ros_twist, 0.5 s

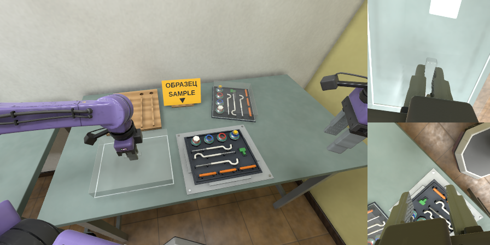R 440 -298 1110, 0 0 -100, -98 20 0, 50. L 369 250 949, 0 0 -100, -92 -38 0, 13. Base. Camera 127 18 1433, 65 15 -74, 22 -98 0

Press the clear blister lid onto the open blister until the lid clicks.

right_twist: {linear: {x: 0.000, y: 0.000, z: 0.000}, angular: {x: 0.00, y: 0.00, z: 0.00}}
right_gripper: {position: 0.050}
left_twist: {linear: {x: 0.094, y: -0.225, z: 0.031}, angular: {x: 0.00, y: 0.00, z: 0.02}}
left_gripper: {position: 0.000}
cmd_vel: {linear: {x: 0.000, y: 0.000}, angular: {z: 0.000}}
